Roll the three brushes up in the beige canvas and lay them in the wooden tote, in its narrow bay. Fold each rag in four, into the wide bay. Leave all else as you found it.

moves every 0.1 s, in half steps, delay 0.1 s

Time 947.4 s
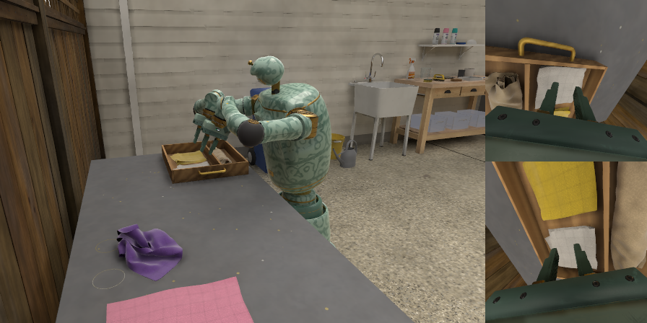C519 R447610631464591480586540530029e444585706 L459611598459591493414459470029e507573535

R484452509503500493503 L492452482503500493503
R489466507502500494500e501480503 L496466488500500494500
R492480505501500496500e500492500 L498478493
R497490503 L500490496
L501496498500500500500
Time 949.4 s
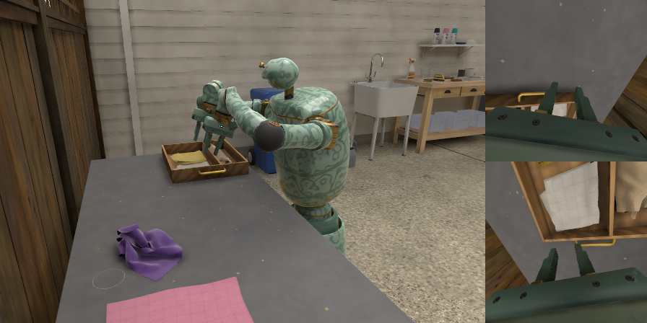C519 R455599595470594482589534531032e455577672 L469600554466594496411466469032e520567499

B503569500
B502572500
B502574500
B503574500
B503572500
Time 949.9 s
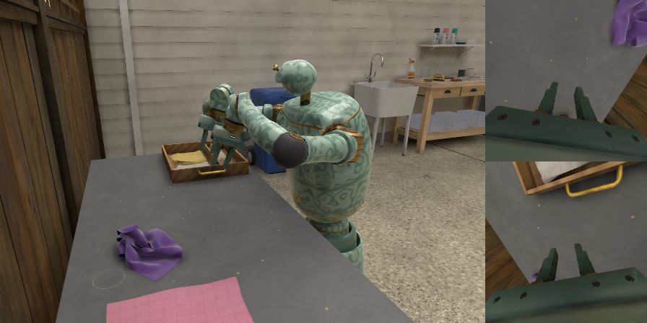C519 R466599559470594482589534531032e465577637 L480600519466594496411466469032e530567464

B503571499
B503571499
B502567500
B502562500
B502559500
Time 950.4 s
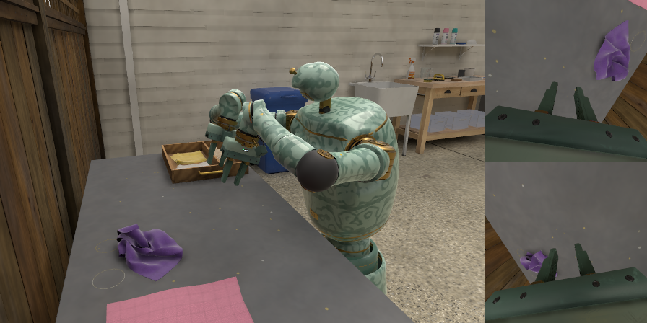C519 R477599521470594482589534531032e478577596 L491600481466594496411466469032e543567422

B502555500
B502549500
B502543500
B501536500
B501530500
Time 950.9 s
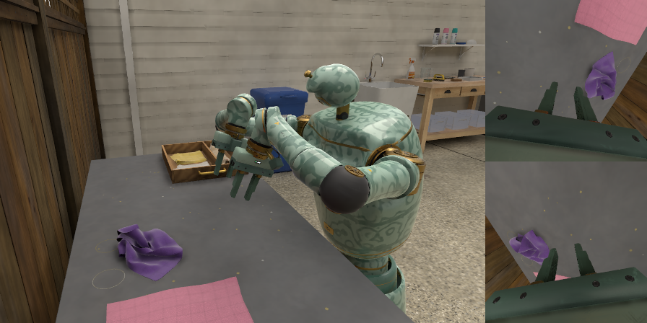C519 R484599498470594482589534531032e485577572 L498600458466594496411466470032e550567399

B501522500
B501515500
hold
hold
hold
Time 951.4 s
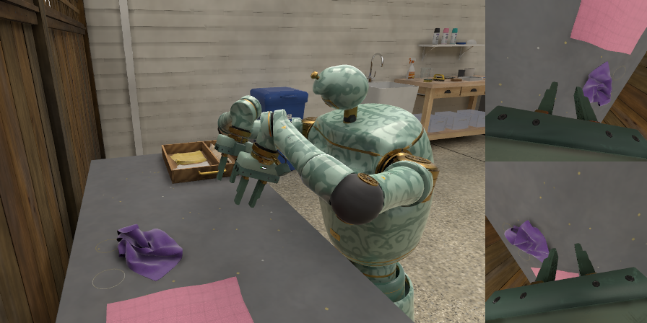C519 R486599491470594482589534531032e487577566 L500600451466594496411466469032e552567392

hold
hold
R496502499498504499500 L496502499502498501500
R488506498499508497500 L489504496504496500500
R476512495495514496500 L476510491507490498500
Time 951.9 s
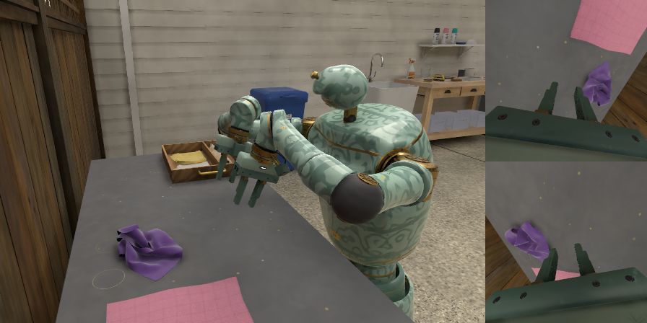C519 R486600491470594482590534529032e487577566 L500600451465594496411466468032e552567392

R467516492493520495500 L464516487509486499500
R457520490492526493500 L454522485511484500500
R452524486490528492500 L447522482515482499500
R450526485490530492500e501534487 L446522479515480499500
R447526487490530492500e502534484 L446524479515480499500
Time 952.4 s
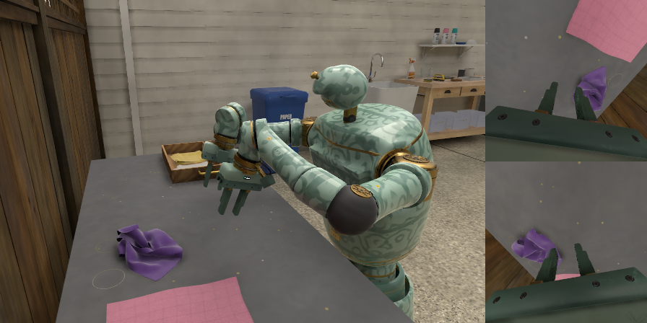C519 R475605488473595482595529508032e487582565 L488605447467594501416472453032e550573393

R449524487490530492500e502528484 L446524479515480499500
R449524487490530492500e502526484 L445524481515480501500
R450524485490532492500 L445524481515478501500
R450524485490532492500 L446522479515478499500
R448524485489530494500 L444522479515480499500
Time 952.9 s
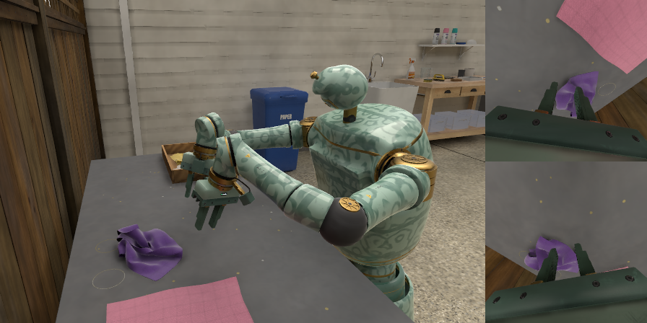C519 R461612485476595482596520479032e488589560 L474612441468594508427480435032e547581395

R448524485488530493500 L443522481515480501500
R447526487488530491500 L443522481515480501500
R449524487490530492500 L445522481515480501500
R450524485489530494500 L445522481515480499500
R450522485489530494500 L446522479515480499500
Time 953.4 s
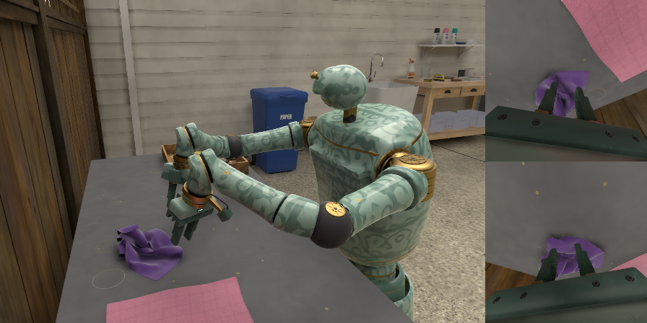C519 R446619480479595479586508450032e489593552 L458619435467593515441492420032e542586403

R454522487491528495500 L449520481515480501500
R461518490491524495500 L456516486512484502500
R473510492493518497500 L469510491508488501500
R482504496496512499500 L481506495504492501500
R493500497
